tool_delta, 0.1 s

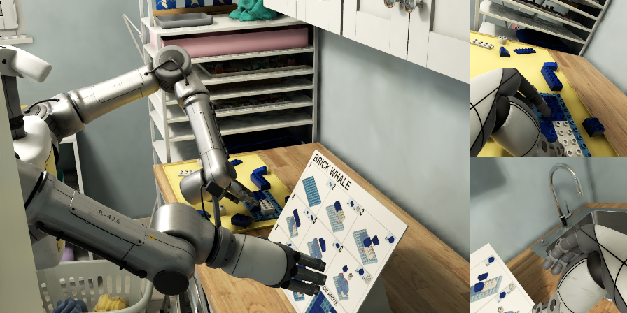R 90 552 901, 53 57 63, 76 0 -65, 49, tips 13 18 134, 25 83 135, 7 84 136, -11 84 131. L 22 743 1576, 78 59 21, 26 0 -96, 25, tips 14 -23 134, 16 -81 135, 7 -47 80, -11 -43 71. Base. Camera 796, -1 36 93, 100 4 0

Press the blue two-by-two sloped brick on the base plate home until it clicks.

R500500500500500500499t500500500i500500500m500500499r500501500 L502501498500500500501t500502500i500501500m500499500r500501500 B500500500
